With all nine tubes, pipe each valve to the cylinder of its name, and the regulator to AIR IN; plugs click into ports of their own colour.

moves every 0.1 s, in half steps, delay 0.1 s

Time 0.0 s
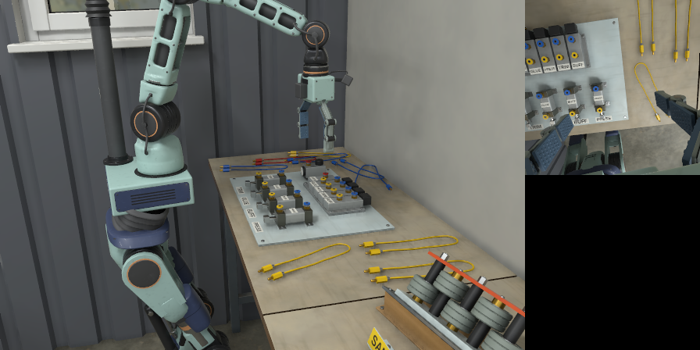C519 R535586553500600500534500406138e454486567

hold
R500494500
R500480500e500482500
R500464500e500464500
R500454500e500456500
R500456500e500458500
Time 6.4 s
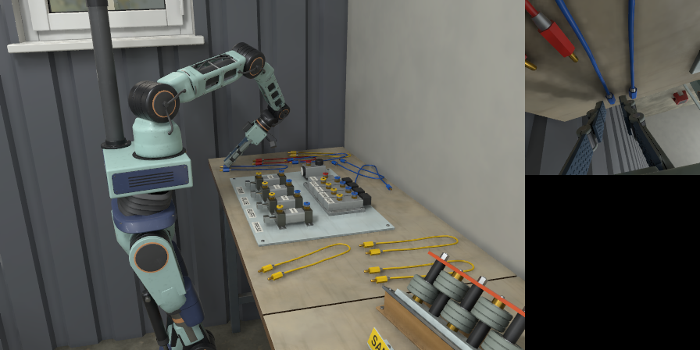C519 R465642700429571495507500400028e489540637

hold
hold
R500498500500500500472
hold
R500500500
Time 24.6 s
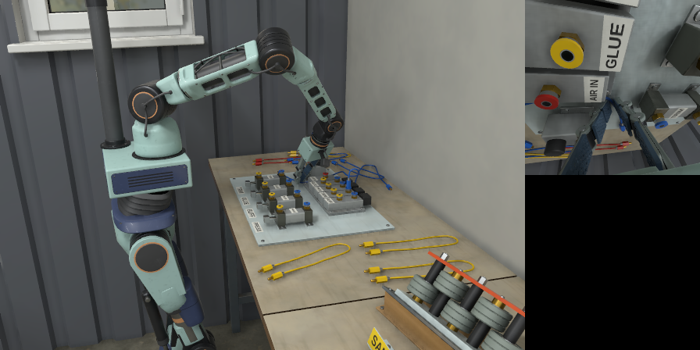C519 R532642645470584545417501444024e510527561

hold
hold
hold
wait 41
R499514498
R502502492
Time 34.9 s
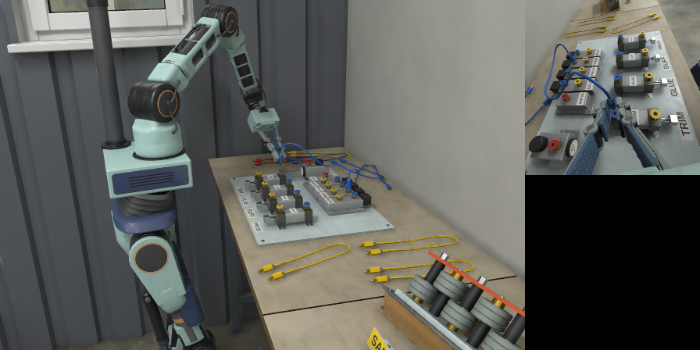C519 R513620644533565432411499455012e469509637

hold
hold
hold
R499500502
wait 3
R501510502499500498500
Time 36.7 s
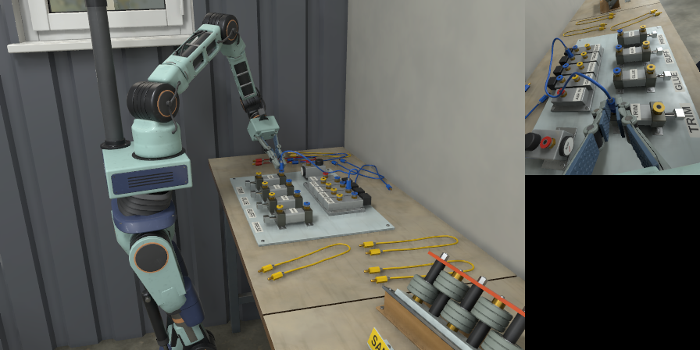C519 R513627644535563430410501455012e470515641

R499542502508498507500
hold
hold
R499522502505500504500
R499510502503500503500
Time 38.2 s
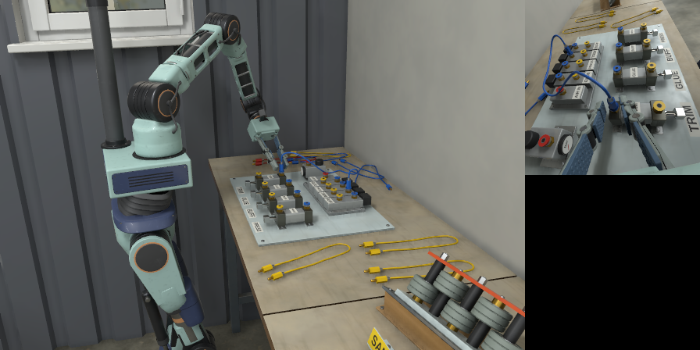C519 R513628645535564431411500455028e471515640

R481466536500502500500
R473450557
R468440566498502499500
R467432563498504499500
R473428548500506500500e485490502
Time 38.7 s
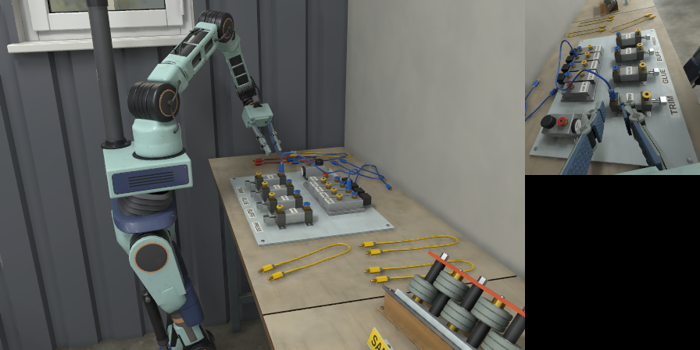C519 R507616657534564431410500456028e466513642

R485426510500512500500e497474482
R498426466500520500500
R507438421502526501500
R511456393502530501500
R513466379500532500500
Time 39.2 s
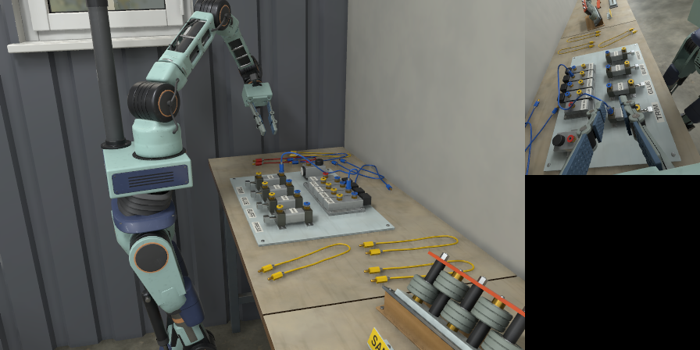C519 R505597650522565427404500471028e464504636

R515470377500532500500
R514470375501532502500e513452427
R514470375501530502500e511456426
R514470375500530500500e506462431
R514472375500532500500
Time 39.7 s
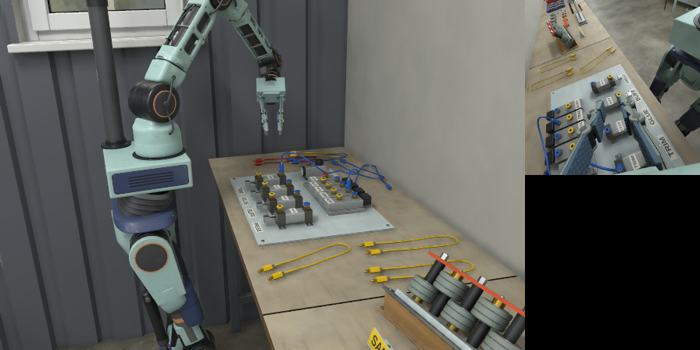C519 R509589617500566425400500500028e467490616

R513476377502532501500
R513480377502530501500
R514490375501530498500
R514500375501532498500
R513508377500532500500
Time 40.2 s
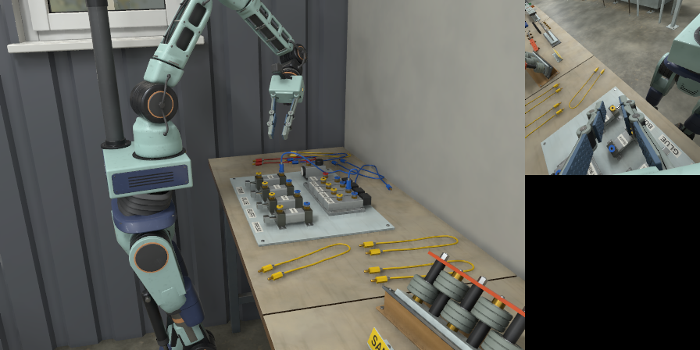C519 R512584583479567429404500529028e468482600

R512514374500530500500
R513528379501528498500e538514457
R513542385501528498500
R512558389501528498500
R513568393501526498500
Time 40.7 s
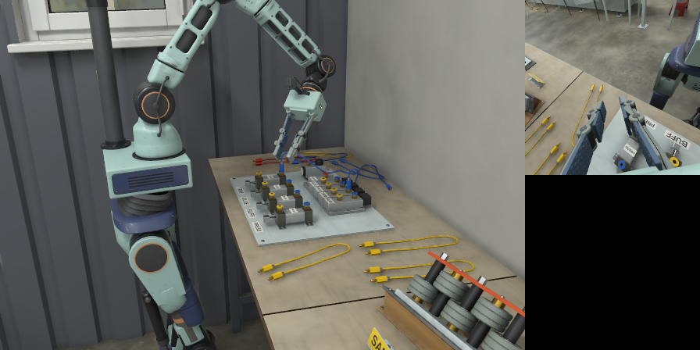C519 R516592550459568439417499555028e477485589

R510572395501524498500
R510574395501524498500
R512572397501526496500e562560439
R511572399501526496500e556564431
R509574400501524496500e551570432
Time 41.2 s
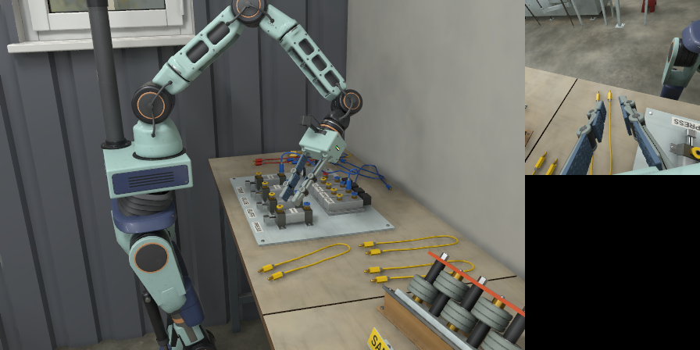C519 R519611521446569452433500575028e495500576

R506572408501520498500e544574436
R501562434501514498500e529560450
R497550460499508498500e518542468
R499528483e508518488
hold
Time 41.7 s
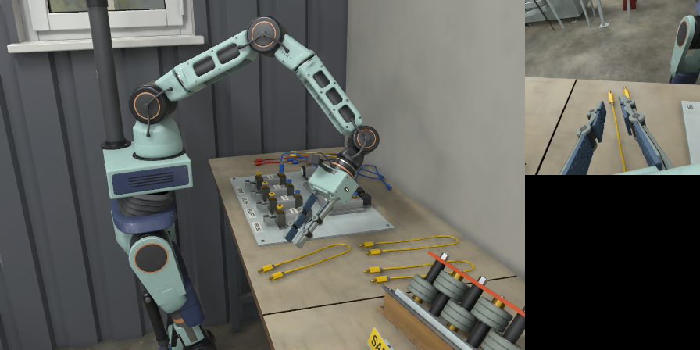C519 R520628503440570461446500584028e506518561

R500500500501500498500
hold
R498502499
R490514493
R478528483
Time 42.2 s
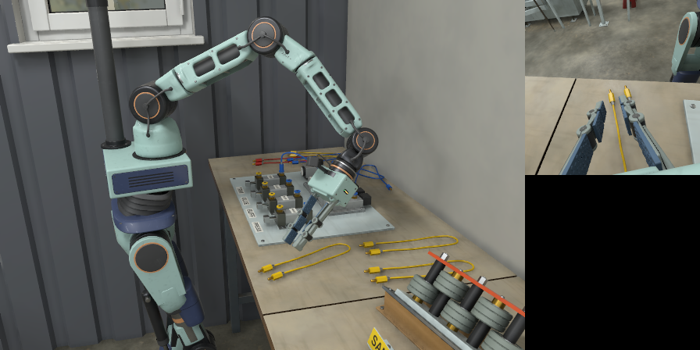C519 R519629502441570461445500584028e506518560

R468542474
R465548471501500498500
R468544474
R475538480
R485530487
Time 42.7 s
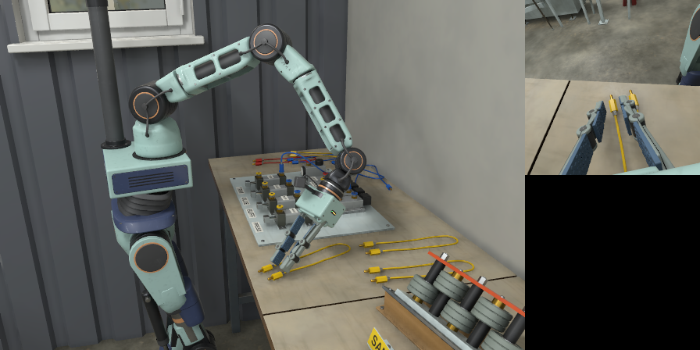C519 R511640496441571462446500584028e507523556

R492520493
R496510499
hold
hold
R500500500502500501472
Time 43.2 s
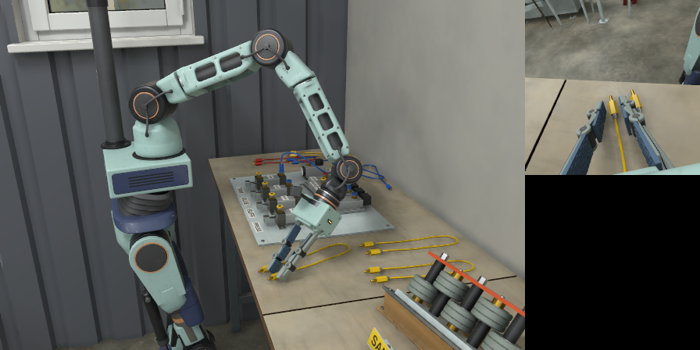C519 R510644494441571461446500584028e508525555

hold
hold
hold
hold
hold
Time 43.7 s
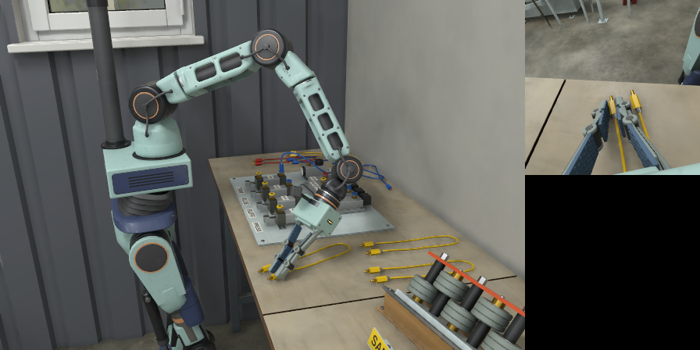C519 R510644494441571462446499584014e508526555

hold
hold
R499478502501496496500
R500454508504490493500
R498436522511480484500
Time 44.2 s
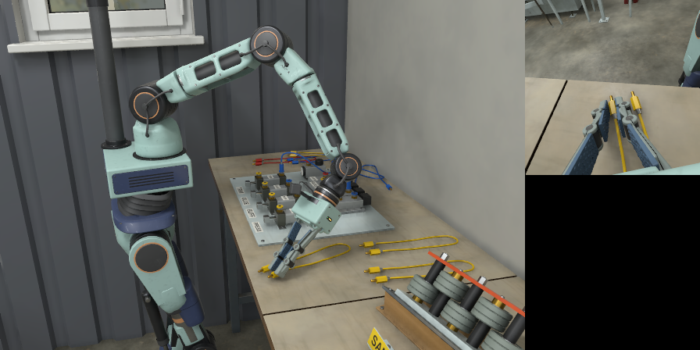C519 R510640495443572461444500583014e508523555

R497432537519468477500e423376515
R499442552527458472500e402372507
R499458560533454472500e397390495
R502472565537452473500
R504478566543450475500
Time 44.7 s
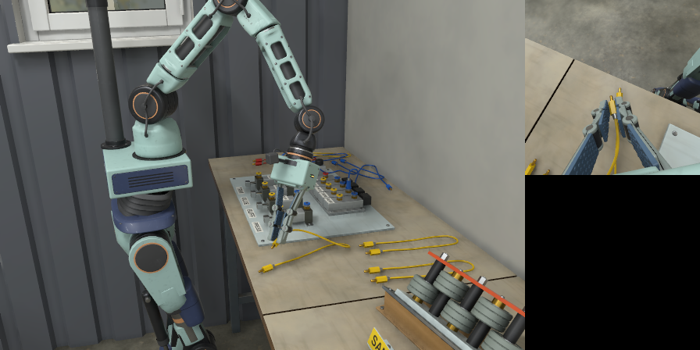C519 R509626507475590465418500558014e487494559

R504482566546450480500
R505482560546450484500
R510482559550448488500
R512484558553448491500
R517484557553448497500
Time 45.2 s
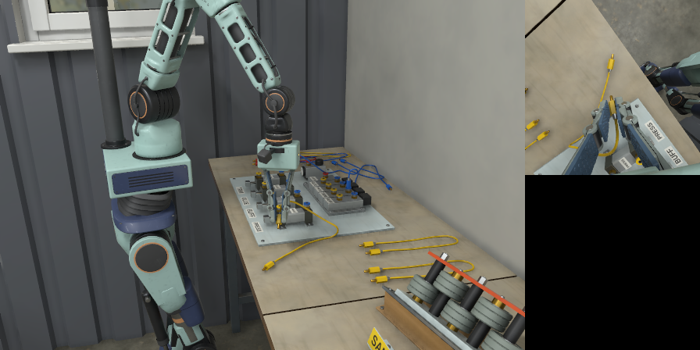C519 R510621524499600499401500513014e463481547

R520486558552448501500e488538413
R522488559553448505500
R523490557552450509500
R527492556548450514500
R527494556543452517500
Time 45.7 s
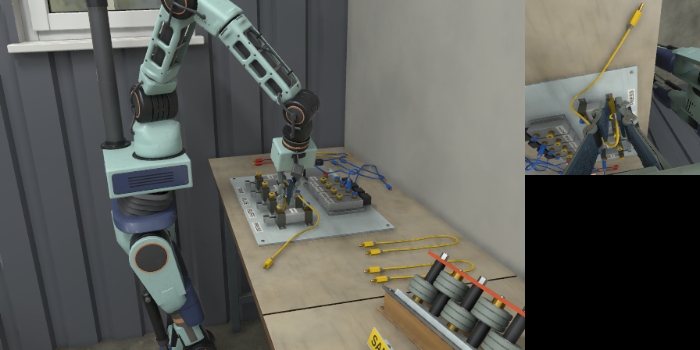C519 R515617539485590541406500465014e462492526

R525502555538454520500
R523510550534460520500
R517520534522472517500
R509524517512484510500
R502516507
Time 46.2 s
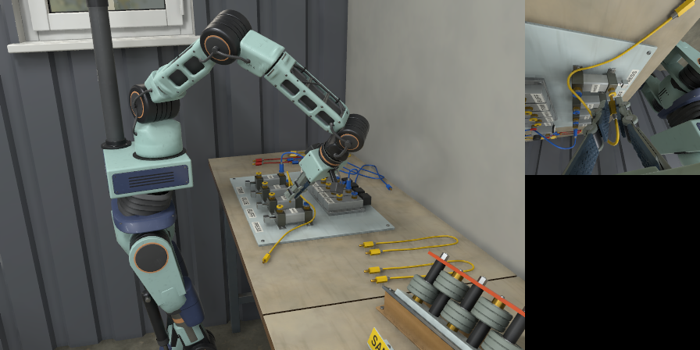C519 R521619551454571553424500434014e482515519

R499506502
hold
hold
R485502516
R469502533e486484498
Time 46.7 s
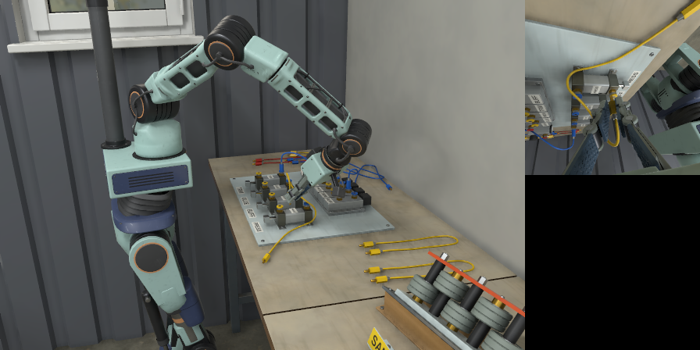C519 R521621552453571553425501434014e485518519

R466506538501500498500e486484498
R473512529
R484514518502500501500
R494512507
R500510500
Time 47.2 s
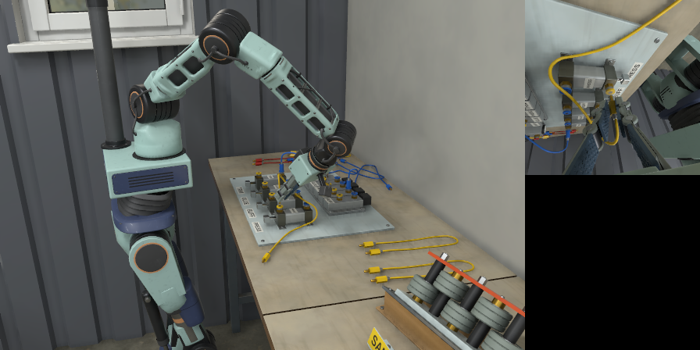C519 R514623559453570554425501434014e482515519

R501510498
R500512500
R500514500
R500516500
R500520500499500498500
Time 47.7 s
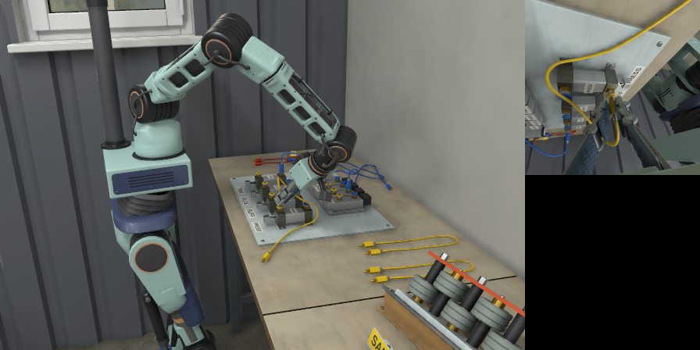C519 R514626559453570554425501434014e483517518

R500522500497500497500
R500526500495500496500
R500532500493500496500
R500530500493500494500
R500530500
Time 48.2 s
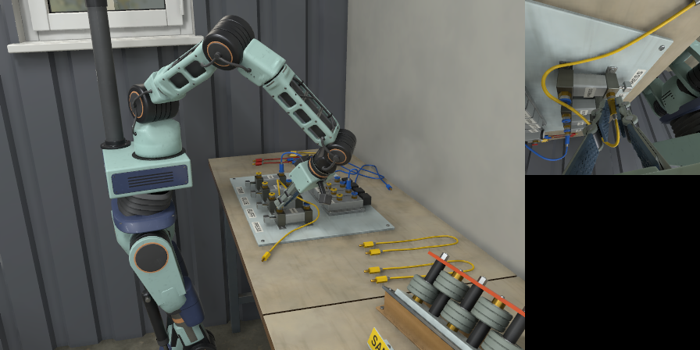C519 R514628559453570554425501433014e484518518

hold
R500520500495500496500
R500508500496500499500
R500502500498500499500
R500498500500500500500
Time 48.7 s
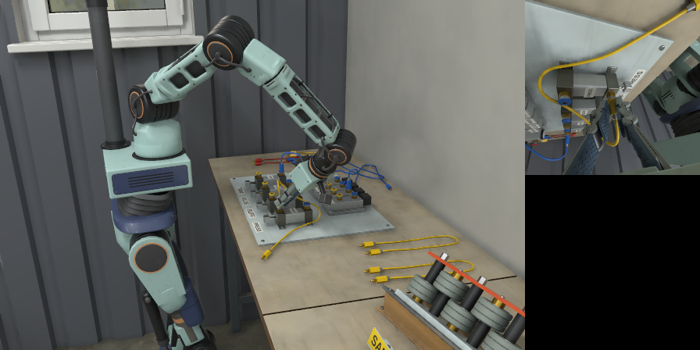C519 R514628559453570553426501433014e484518518

hold
R500496500
hold
hold
R500500500500500500515
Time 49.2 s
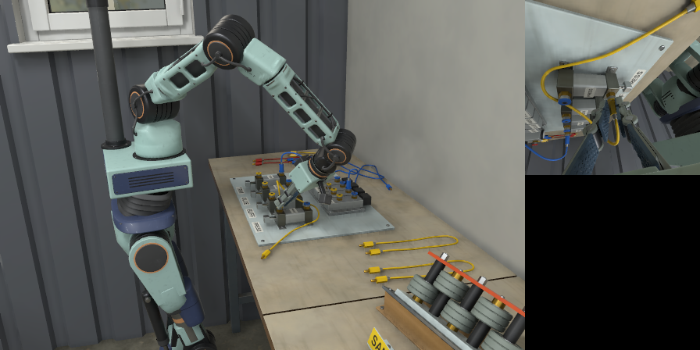C519 R514628559453571553425501433014e484517519

hold
R500502500
R502500499
R510486488500498500500
R519470477500496500500
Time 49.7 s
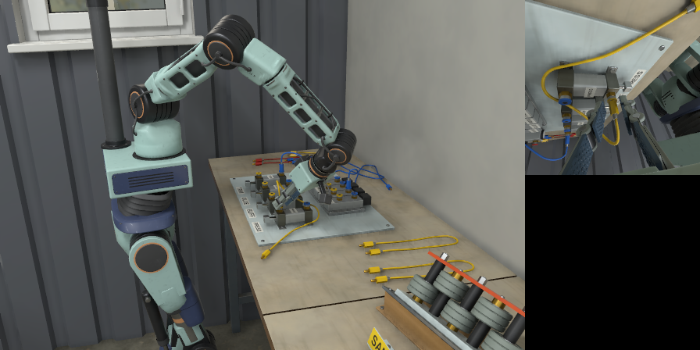C519 R515628559453570553426501433029e484517519

R528456469500490500500e504502501
R529448465500484500500
R521442471499468502500
R510442482499452502500
R501442490500440500500
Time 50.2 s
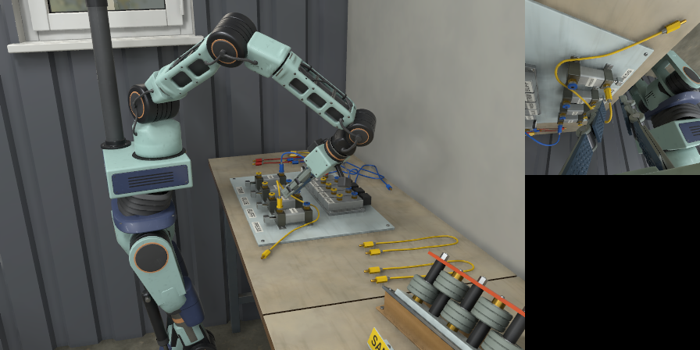C519 R521614551444571544439501421029e486517521

R493444489500434500500
R485450487499432502500
R484460485499432502500e508478536
R479476479499434502500
R476494474500434500500
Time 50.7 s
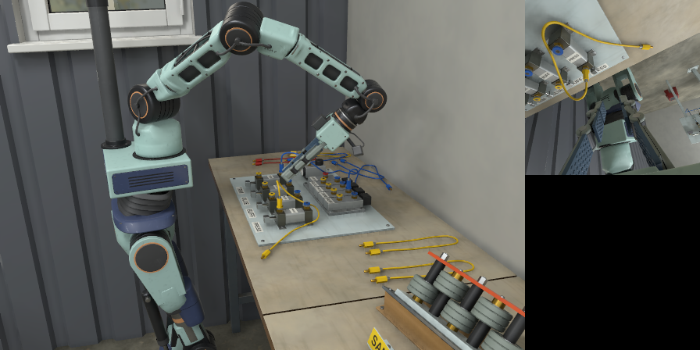C519 R518601547429571504496501400029e491511533

R474516476500434500500
R475532478500434500500e497484516
R477544481500434500500e500490513
R480550484500434500500e500492515
R481554486500434500500e502492515
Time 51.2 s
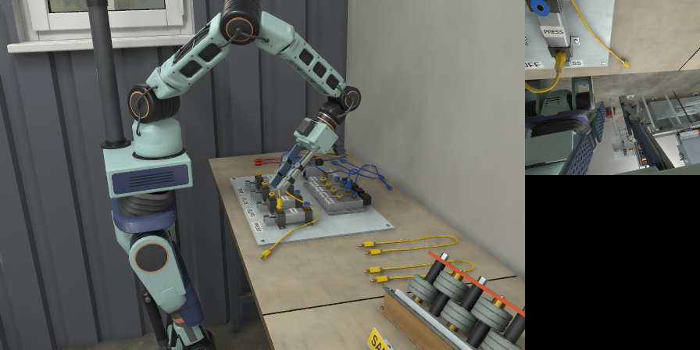C519 R511608541440570462555501416029e490506538

R479556486501434498500e500492513
R479556486501438498500e501496511
R481558486501442498500e506502508
R485554487500458500500
R489544488502474501500
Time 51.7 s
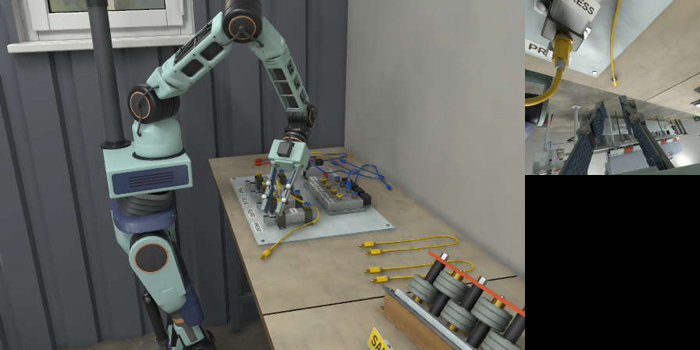C519 R506624537471570435592500460029e491505541

R496526493
R499508498
R500500500501500498500
R500500500
R500500500500500500500
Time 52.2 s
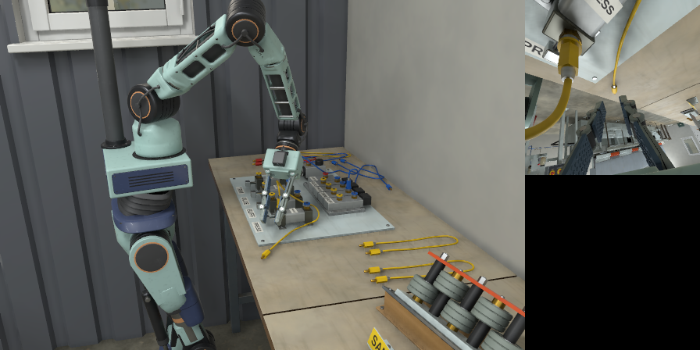C519 R505628536477571433594500467029e493507541

R501502498
R497514482500506500500
R493528467500510500500
R491540453499514502500
R490544449498516499500e506538464
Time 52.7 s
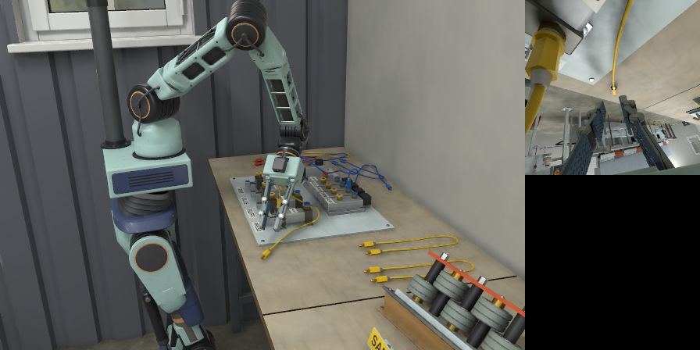C519 R505632531473570434593500462029e494509539

R490544455500514500500
R491538466500508500500
R494530479
R497520491
R497510495
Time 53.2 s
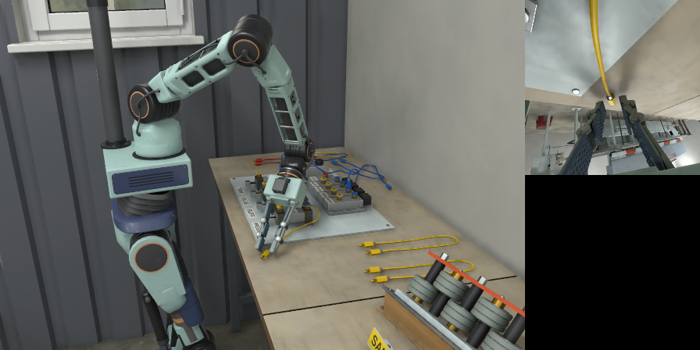C519 R502643522467570436589500454029e495518533

hold
R500500500
R501500502500500500472
hold
R500500500
hold
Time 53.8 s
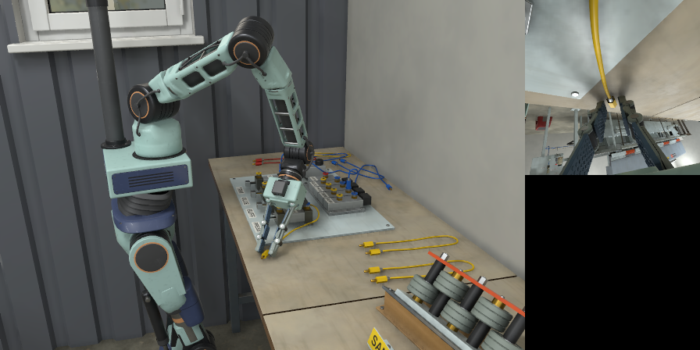C519 R502643521467570436589500454020e496519532

hold
hold
hold
hold
R499478502502500499500
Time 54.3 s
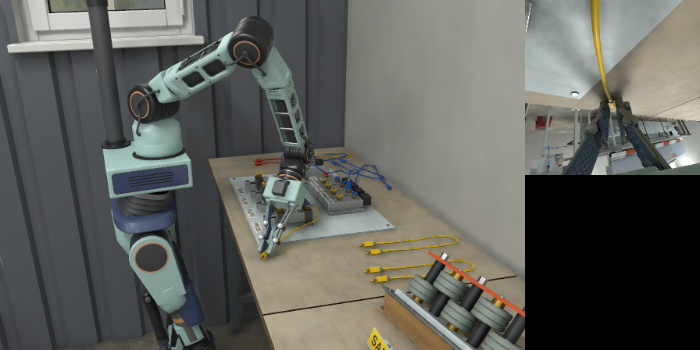C519 R502643521467570436589500454013e496519532

R501452502505498497500
R503422509515492492500e431416492
R506398514524488488500e394388492
R508384517531486486500e365374506
R511382520535484487500e351382525
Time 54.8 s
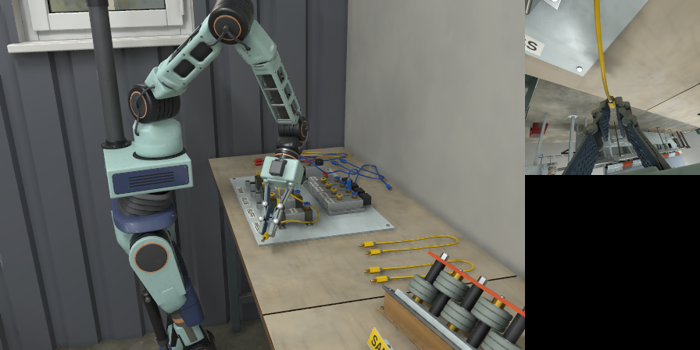C519 R503628523475578443591500460013e481501531

R517386528537482488500e351400537
R523394536541480487500e366424544
R533424549545478488500e400458521
R546456564550478488500e439494482
R558478573553476489500e468524438
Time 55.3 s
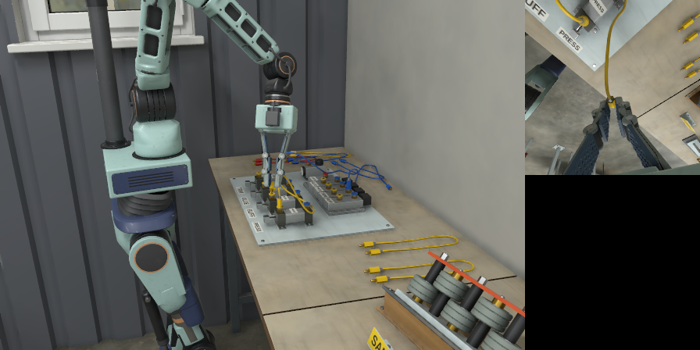C519 R508600532493595471597500476013e446478540

R562486579557474492500e492550406
R564494581558474494500e514572389
R564500579557476496500e533590389
R565516577555476497500e555610393
R563536575554476499500e571628406
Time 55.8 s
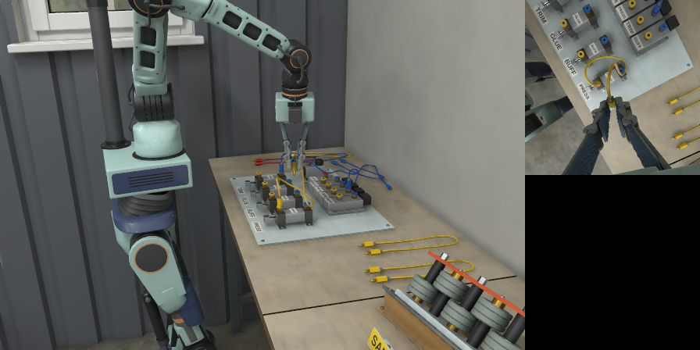C519 R523597553500598519600501499013e446492518

R562558573551476503500
R561572570549476504500
R554578564544480505500
R548578558538484505500
R535564552524490505500
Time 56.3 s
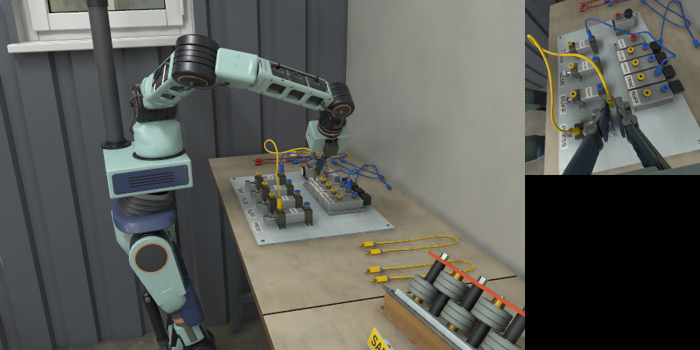C519 R539612572487579560598500522013e470530501

R525544549510496501500
R520520552502500499500
R519506556
R522500561
R521500563500500500500
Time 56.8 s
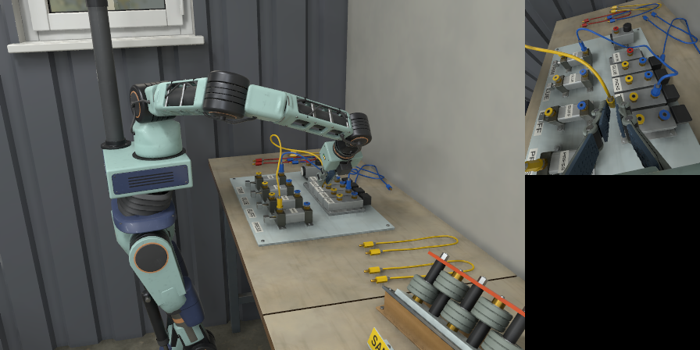C519 R546622586482570569596499527013e483544505

R520498560e533506529
R518500560e531508528
R518500553e524506524
R515500542
R508498521
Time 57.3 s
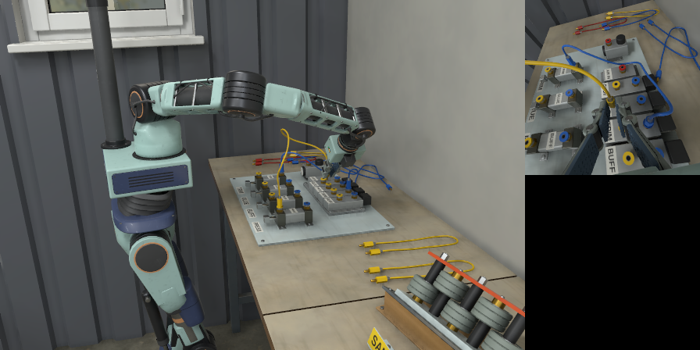C519 R552622603481570568596499527013e492545513

hold
hold
hold
hold
hold
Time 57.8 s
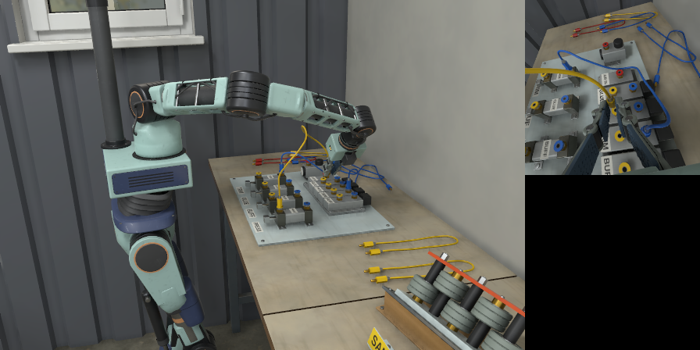C519 R553622605482570569596499527013e493545515

hold
R500512500
R502522499502500499500
R502524499
R501518498
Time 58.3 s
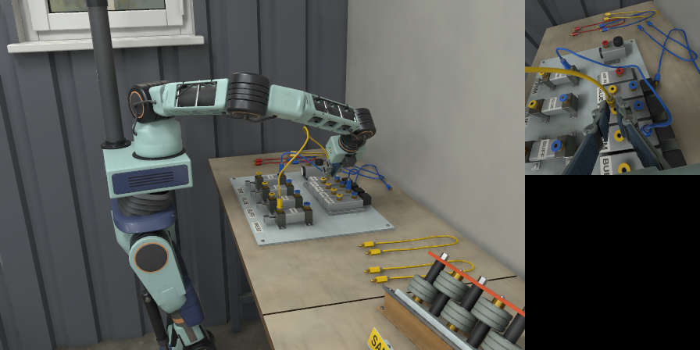C519 R553624605482570569596498527013e494547515

R500516500
R500516500
R500518500498500499500
R500524500496500499500
R500530500494500498500
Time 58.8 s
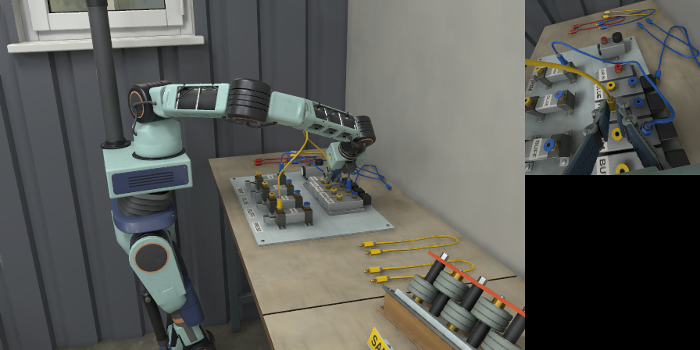C519 R553628605482570570596498527013e494550515

R500536500494500500500
R500542500492500500500
R500542500
R501542498490500499500
R501540498
